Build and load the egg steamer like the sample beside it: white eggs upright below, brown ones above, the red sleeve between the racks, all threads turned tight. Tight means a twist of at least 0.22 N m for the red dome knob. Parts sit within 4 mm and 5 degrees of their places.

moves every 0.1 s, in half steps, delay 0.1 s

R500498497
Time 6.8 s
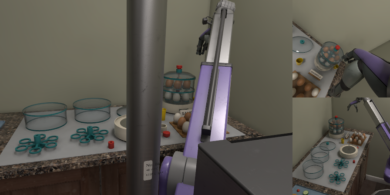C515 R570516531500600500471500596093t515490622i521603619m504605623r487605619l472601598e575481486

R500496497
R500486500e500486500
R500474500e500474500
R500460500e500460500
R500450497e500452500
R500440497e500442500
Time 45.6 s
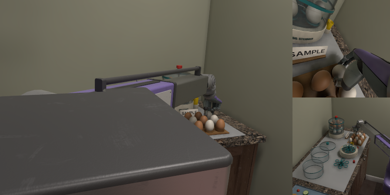C515 R582596524500600500562500579036t515519622i524570623m506570622r492530576l483531567e554544479

Rr500499496l501499496
R498492499r500499496
R497480498i500495499r500499496l501500498
R492462497500504500500
R485442493500510500500
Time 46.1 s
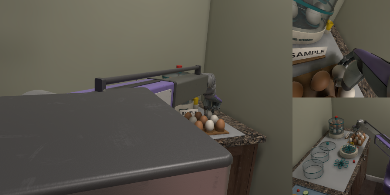C515 R582594524500600500562500579036t515518622i524569623m506569623r492529571l484530562e554543479

R464430491500518500500t501507499r500500497l500501499
R439424484500524500500t501508499
R415430480500528500500t501509499m500496499r500500497l500501499
R397446477500530500500t501510498i499495499r500500496l500500499
R387464474500530500500l501500498
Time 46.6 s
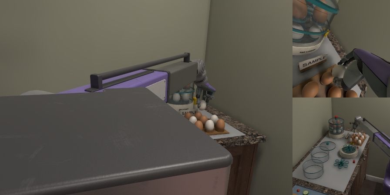C515 R569578521500600500575500567036t515518622i524569623m506569623r492529568l483531560e541530478

R382476473500530500500r500500496
R381480472500530500500
R379484471497532500500
R379486471497532500500
R381486472499530502500
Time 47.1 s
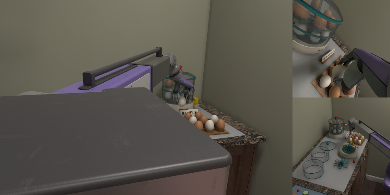C515 R541573515500600500589500545036t515519622i524569623m506569623r492529565l483531557e512525475

R378486472500530500500
R378490475499530502500
R377496477499530502500
R377502479499530502500
R377508479499530502500
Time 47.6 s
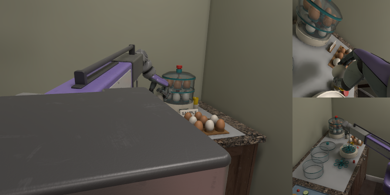C515 R513571509500600501598499522036t515519622i524569623m506569623r492529565l483531557e485523474

R379512481499530502500
R380514479499530502500
R385514473499530502500
R405516463499526502500
R431518452499522502500
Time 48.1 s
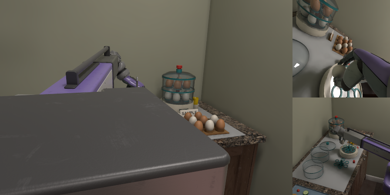C515 R485574504501600501600499497036t515519622i524569623m506569623r492529565l483531557e459525476

R459518448499518502500
R482514451499512502500
R495508464499508502500
Rt501506499i499496500m500497499l500500501
Rr499501499l500500502
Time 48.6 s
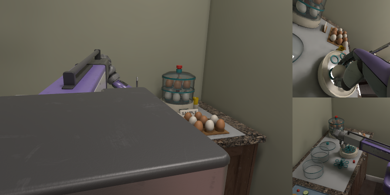C515 R477577494500600501599500485036t515518622i524569623m506569623r492529565l483531557e451528469

Rr499501500l500500503
Rt500507499
hold
hold
hold
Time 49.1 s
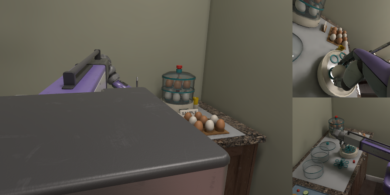C515 R477578494500600500599500485036t515518622i523569623m506569623r492530566l483531559e451528469

hold
R504500498
hold
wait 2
R503506500498500499500
R504516498
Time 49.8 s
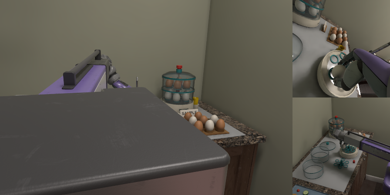C515 R477578494500600500599500485036t515518622i523569623m506569623r492530566l483531559e451529469

R506518499
R504514498
R503508500
hold
hold
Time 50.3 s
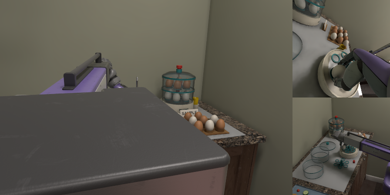C515 R478581494501600500599499485036t515518622i523569623m506569623r492530566l483531559e451532469

hold
Rt500504500i500498500m500499500r500500499
Rt500501500i500501500m500501500r500499500l501500500
Rt500499500r500500499l500500499
Ri500501500m500501500r500500499l499500500
Rt500499500i500501500m500501500l500500501
Rt500499500i500502500m500502500l500500501
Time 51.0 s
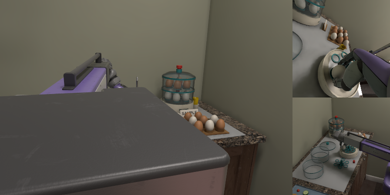C515 R478581494501600500599499485039t515516622i524570623m506570623r492529566l482531559e451532469

Rt500495500i500505500m500505500r500500501l501500501
Rt500493500i500510500m500510500r500500503l500501504
Rt500495500i500510500m500509500l500501508
Rt500499500i500506500r500500503l500501505
Rt500502500r500501503l500501503
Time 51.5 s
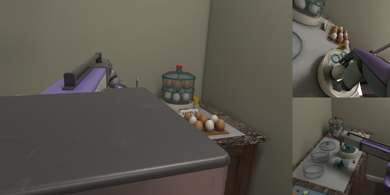C515 R478581494501600500599499485056t515510622i524581623m506580623r492529570l482531564e451532469

Rt500503500r499501503l500501502
Rt500503500r499501503l500501502
Rr500501503l500501502
R501488498t500501500r500501503
R501468498r500501503l501500501
R501452498r500500503l501500503
R500446500
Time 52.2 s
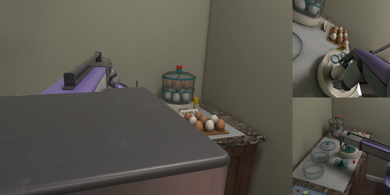C515 R478578494501600500599499485053t515514622i524582623m506581623r491531577l482533568e451528469

R500454510500498500500l500500503
R499472527500494500500l500500501
R510490543500490500500l500500501
R528500549500484500500
R553502543500480500500
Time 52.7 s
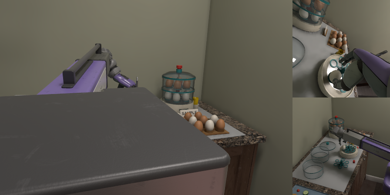C515 R478571498501600499599499489053t515514622i524582623m506581623r492531578l482533570e452523473

R580500531500476500500
R601498519502474501500
R616496510502472501500
R622498505503470500500
R623500503501468498500
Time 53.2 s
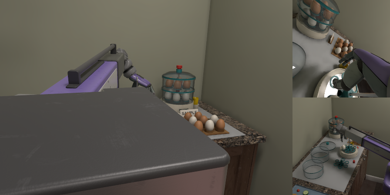C515 R497571506500600499600500508053t515514622i524582623m506581623r492531579l482532570e468523475

R623506503501466498500
R623510503501466498500
R622516502503468500500
R623518501503468500500
R622518502501468498500
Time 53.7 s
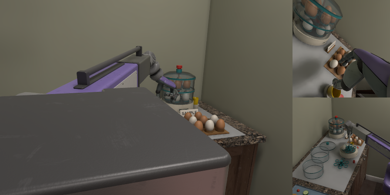C515 R526573507500600499594500534053t515514622i524582623m506581623r492531578l482532570e495525470

R623520503501468498500
R620522504500468500500
R622522502502468501500
R620520504503468500500
R620520504503468500500
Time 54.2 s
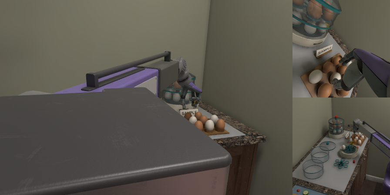C515 R558579509500600499580501560053t515514622i524582623m506581623r492531578l482532570e530530467

R613522503501470498500
R600524504501474498500
R579522502501478498500
R560520500500484500500
R540514498500490500500
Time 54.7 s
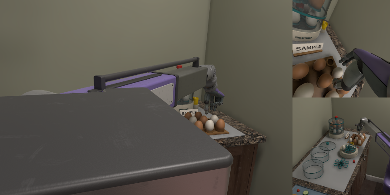C515 R580584510500600500566500575053t515514622i524582623m506581623r492531578l482532570e550534466

R518506499
R504500498501498498500
hold
hold
hold
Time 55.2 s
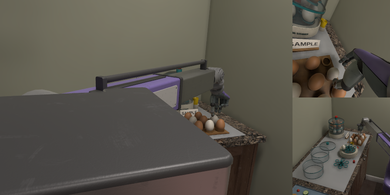C515 R586586510501600500562500579053t515514622i524582623m506581623r492531578l482532570e556536465

hold
hold
R496498499
hold
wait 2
R500520500
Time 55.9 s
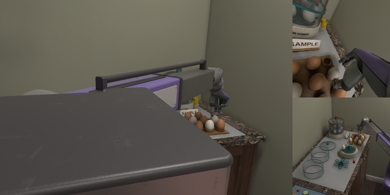C515 R585586510501600500562500579053t515514622i524582623m506581623r492531578l482532570e556536466

R500540503
R499550502
R498542499502500501500
R500526497
hold
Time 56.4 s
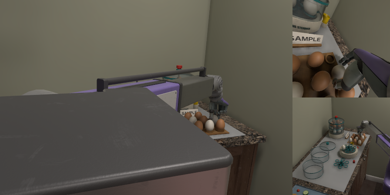C515 R585595510500600500562500579053t515514622i524582623m506581623r492531578l482532570e556543466

hold
hold
Rt500503500i500502500m500496500
Rt500507500i500498500m500493500
Rt500510500i500494500m500490500
Rt500509500i500493500m500495500
